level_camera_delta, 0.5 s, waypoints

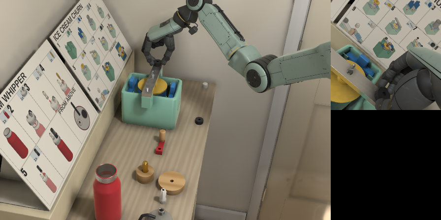R 9 873 1445, -3 100 1, -100 -3 8, 20, tips 19 38 148, 31 78 150, 7 76 149, -14 52 68. Camera 1068, 2 60 80, 100 -4 0

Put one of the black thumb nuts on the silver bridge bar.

R497500500499580500485t502515495i499493498m500494498r500499501
